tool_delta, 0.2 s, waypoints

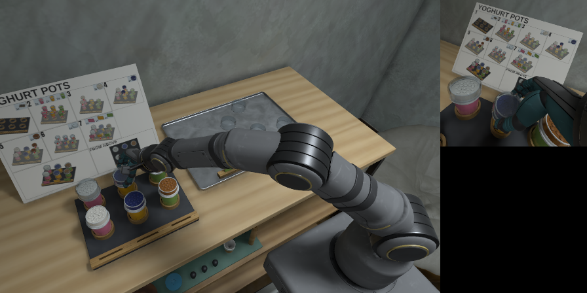R -235 642 481, -46 87 -18, -43 -4 90, 56, tips 16 4 104, 18 73 105, 3 72 105. Base. Camera 738, 4 73 68, 100 -5 0

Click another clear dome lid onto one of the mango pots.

R499500499499500501503t500498500i500501500m500503500 B500500500
